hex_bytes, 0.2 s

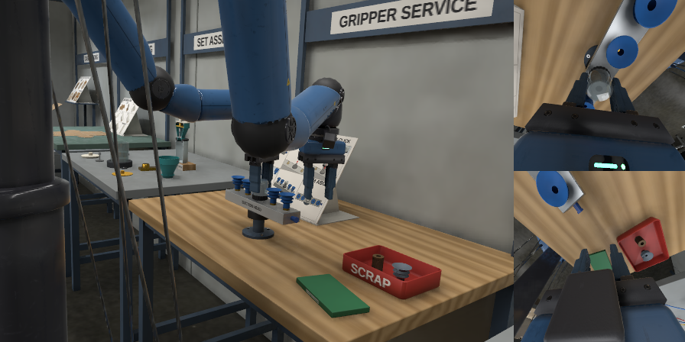R 152 218 947, 0 100 0, 98 0 18, 39. L 23 250 1134, 0 100 0, -59 0 -81, 42. Base. Camera 387, 1 18 98, 100 -5 0

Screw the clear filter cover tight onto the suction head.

8008008008008008009567FA80A8037FE7FFD50AE5800800800
